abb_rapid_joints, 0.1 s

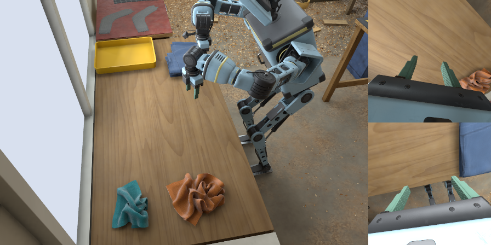R joints 133 5 -82 80 -77 101 -102, 484 35 253, -1 0 -100, -2 -100 0, 100. L joints 136 40 -95 80 -78 98 -119, 583 266 231, 0 -1 -100, -36 93 -1, 58. Torso joints 379. Base. Camera 818 1285 1198, -12 -65 -75, -98 19 0
T_ROB_R: MoveAbsJ [133.1,4.9,-82.1,80.1,-76.9,101.3,-101.5], vmax, fine, tool0;
T_ROB_R: g_MoveTo 100.0;
T_ROB_L: MoveAbsJ [136.0,39.7,-94.8,79.8,-77.8,98.0,-118.7], vmax, fine, tool0;
T_ROB_L: g_MoveTo 57.9;
Set_torso [379.2];
Set_base [0.0,0.0,0.0];

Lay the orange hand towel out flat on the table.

T_ROB_R: MoveAbsJ [133.2,4.8,-82.1,80.0,-76.9,101.4,-101.5], vmax, fine, tool0;
T_ROB_L: MoveAbsJ [136.0,39.8,-94.7,79.9,-77.8,97.9,-118.8], vmax, fine, tool0;
Set_base [5.2,34.5,0.0];
